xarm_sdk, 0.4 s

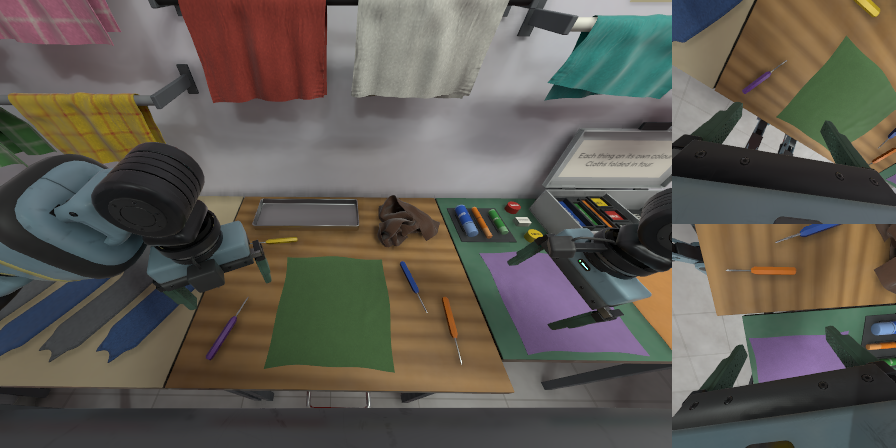R 382 -371 915, 8 14 -99, 98 15 11, 110. L 367 176 958, 0 0 -100, 39 -92 0, 110. Base. Head 0 48. Camera 192 0 1310, 67 0 -74, 0 -100 0
right.set_servo_cartesian([381.7, -370.7, 914.9, 173.9, -7.4, 99.5])
right.set_gripper_position(850)
left.set_servo_cartesian([366.5, 176.0, 957.6, -180.0, 0.0, 22.8])
left.set_gripper_position(850)
base.move(0.0, 0.0, 0.0)
head.move(-0.1, 48.1)

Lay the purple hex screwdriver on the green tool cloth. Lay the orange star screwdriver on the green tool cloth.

right.set_servo_cartesian([381.3, -326.7, 886.7, 174.4, -5.2, 127.5])
left.set_servo_cartesian([366.5, 176.0, 957.1, -180.0, 0.1, 22.8])
base.move(-0.3, 0.0, 0.0)
